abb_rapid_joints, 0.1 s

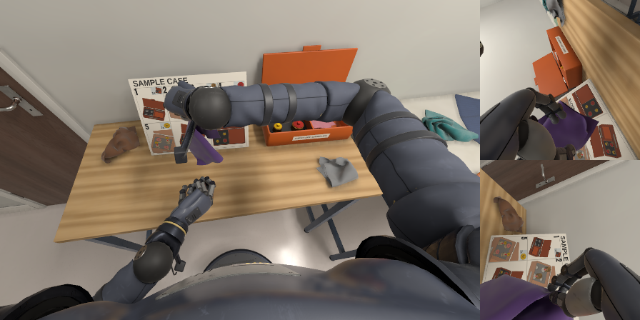R joints 77 17 -83 115 26 -77 34, 518 77 1151, 54 -12 -83, 53 82 22, 0, tips 15 39 124, 25 49 125, 6 49 126, -10 43 56, -22 42 51. L joints -22 35 -41 139 -37 -36 -29, 364 92 1016, 91 19 -36, -21 98 -4, 40, tips 15 -19 124, 24 -74 125, 6 -74 125, -10 -40 66, -21 -39 60. Torso joints 828. Base. Head -8 58. Camera 119 -9 1525, 52 -7 -85, -14 -99 0
T_ROB_R: MoveAbsJ [76.9,16.8,-82.8,114.9,26.0,-76.8,34.5], vmax, fine, tool0;
T_ROB_R: g_MoveTo 0.0;
T_ROB_R: Set_thumb [15.2,39.1,124.5];
T_ROB_R: Set_index [25.2,49.0,125.0];
T_ROB_R: Set_middle [6.1,48.6,126.0];
T_ROB_R: Set_ring [-9.8,42.5,55.7];
T_ROB_R: Set_little [-22.0,41.8,50.7];
T_ROB_L: MoveAbsJ [-22.4,34.6,-40.8,139.4,-36.5,-35.6,-28.7], vmax, fine, tool0;
T_ROB_L: g_MoveTo 40.0;
T_ROB_L: Set_thumb [15.2,-19.3,124.1];
T_ROB_L: Set_index [23.6,-74.3,125.3];
T_ROB_L: Set_middle [6.2,-74.2,125.2];
T_ROB_L: Set_ring [-9.8,-40.3,65.9];
T_ROB_L: Set_little [-21.0,-38.7,60.0];
Set_torso [828.1];
Set_base [0.0,0.0,0.0];
Set_head [-7.9,58.1];

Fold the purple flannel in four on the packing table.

T_ROB_R: MoveAbsJ [75.5,12.9,-82.5,111.8,23.8,-83.5,40.2], vmax, fine, tool0;
T_ROB_R: Set_thumb [19.7,74.1,106.1];
T_ROB_R: Set_index [18.3,33.4,117.0];
T_ROB_R: Set_middle [4.0,30.1,114.1];
T_ROB_R: Set_ring [-9.9,42.7,55.5];
T_ROB_R: Set_little [-21.6,41.8,50.6];
T_ROB_L: MoveAbsJ [-19.1,31.0,-43.7,140.3,-32.5,-43.7,-31.7], vmax, fine, tool0;
T_ROB_L: Set_thumb [15.3,-19.1,124.1];
T_ROB_L: Set_index [23.6,-74.3,125.2];
T_ROB_L: Set_middle [6.1,-74.3,125.1];
T_ROB_L: Set_ring [-9.9,-40.6,66.2];
T_ROB_L: Set_little [-20.6,-38.4,59.5];
